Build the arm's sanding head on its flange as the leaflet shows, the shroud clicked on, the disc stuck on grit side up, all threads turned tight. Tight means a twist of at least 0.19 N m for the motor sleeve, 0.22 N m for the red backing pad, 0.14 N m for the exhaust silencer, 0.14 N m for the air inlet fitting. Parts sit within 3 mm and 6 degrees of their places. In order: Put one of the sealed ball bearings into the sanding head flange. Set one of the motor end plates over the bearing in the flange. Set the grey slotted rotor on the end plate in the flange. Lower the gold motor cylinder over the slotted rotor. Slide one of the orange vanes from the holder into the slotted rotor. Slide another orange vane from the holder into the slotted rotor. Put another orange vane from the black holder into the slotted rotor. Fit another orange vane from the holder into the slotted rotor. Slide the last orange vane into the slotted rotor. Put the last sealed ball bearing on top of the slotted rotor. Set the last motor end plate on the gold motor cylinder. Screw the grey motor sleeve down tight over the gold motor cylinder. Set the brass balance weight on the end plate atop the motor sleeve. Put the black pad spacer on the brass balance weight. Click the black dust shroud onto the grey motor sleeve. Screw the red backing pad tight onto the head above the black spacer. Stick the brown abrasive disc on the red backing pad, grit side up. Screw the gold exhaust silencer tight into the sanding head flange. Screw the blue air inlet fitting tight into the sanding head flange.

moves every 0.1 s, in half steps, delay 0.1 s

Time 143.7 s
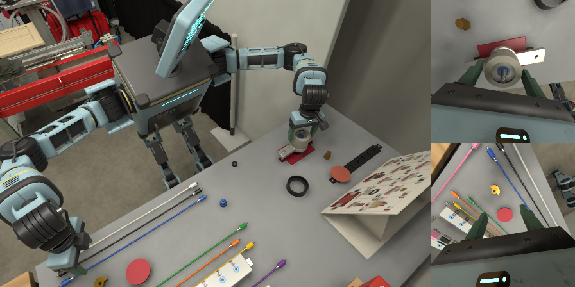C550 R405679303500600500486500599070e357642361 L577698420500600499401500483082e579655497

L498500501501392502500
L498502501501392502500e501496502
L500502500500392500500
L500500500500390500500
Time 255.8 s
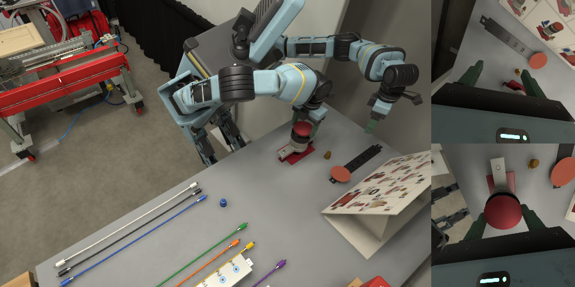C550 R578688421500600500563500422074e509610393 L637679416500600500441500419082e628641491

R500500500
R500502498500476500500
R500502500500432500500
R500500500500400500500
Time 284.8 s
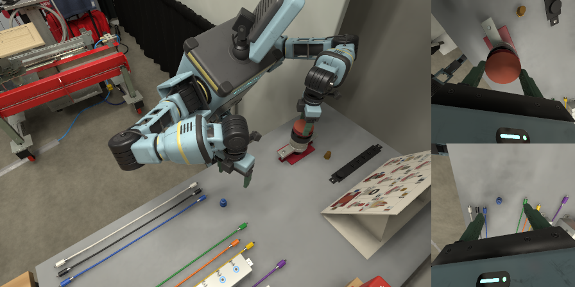C550 R507679363500600500579500438086e432642366 L577683421500600500489500401073e622640483

L500508500
L500504500500500500510
hold
hold
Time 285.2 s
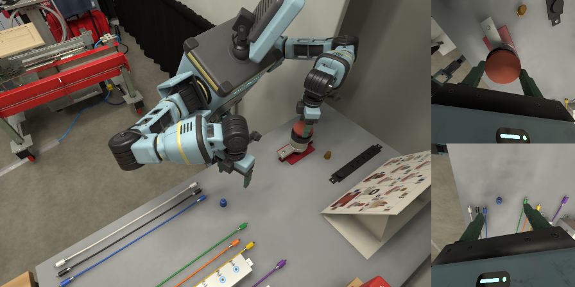C550 R507679363500600500579500438086e432642366 L577685421500600500489500401073e623641483

hold
L500498500
L500492500
L500486500
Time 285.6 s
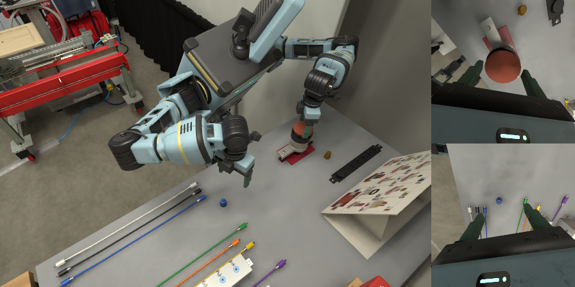C550 R507679363500600500579500438086e432642366 L577685421500600500489500401083e623641483

hold
hold
hold
L500500500500500500460
L500500500500500500460
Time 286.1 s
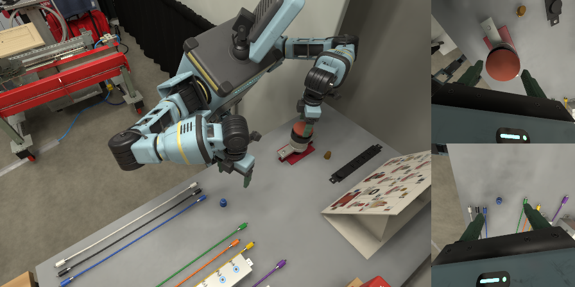C550 R507679363500600500579500438086e432642366 L577683421500600500489500401083e622640483

L500500500500500500460
L500500500500500500467
hold
hold
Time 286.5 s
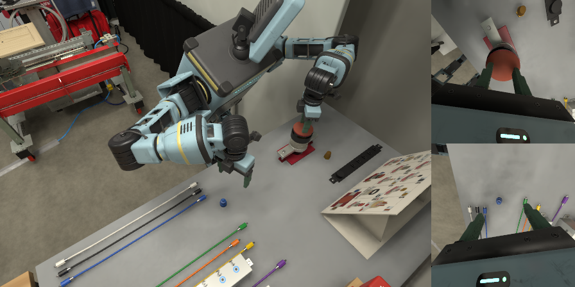C550 R507679363500600500579500438086e432642366 L577683421500600500489500401034e622640483

L500504500
L500512500
L500518500
L500520500
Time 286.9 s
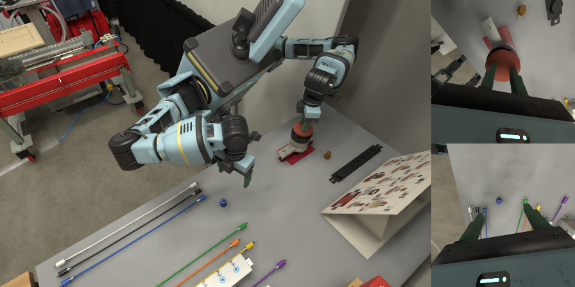C550 R507679363500600500579500438086e432642366 L577685421500600500489500401030e623640483

L500522500
hold
hold
hold
L510494497
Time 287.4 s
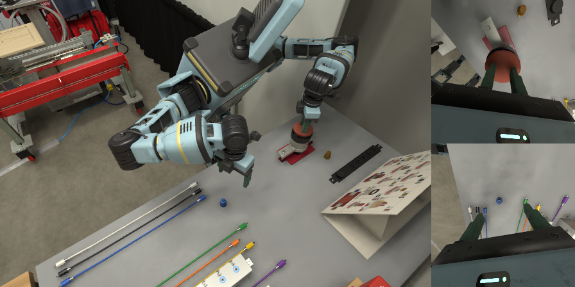C550 R507679363500600500579500438086e432642366 L577685421500600500489500401030e623641483

L521470493502494500512e497478507
L544470485500466500500
L560488483500436500500
L570504479500418500500
